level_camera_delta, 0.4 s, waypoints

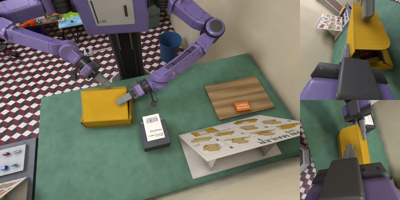R -211 644 416, 68 60 -42, 5 -61 -79, 0. L -152 666 338, -88 28 -38, 3 85 53, 9. Camera 779, -2 89 46, 100 2 0

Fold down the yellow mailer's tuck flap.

R500521480495500500500 L500498499502500500491
